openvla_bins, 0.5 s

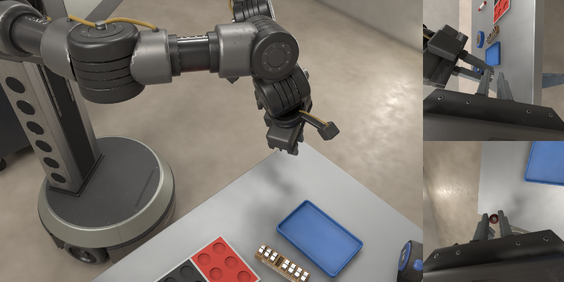R 174 6 820, 29 45 84, -42 85 -31, 21. L 150 -23 840, 19 94 -28, -10 30 95, 16. Camera 1554, 0 -67 -74

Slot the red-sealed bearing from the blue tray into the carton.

128 128 128 128 128 128 30 131 141 124 128 128 128 37
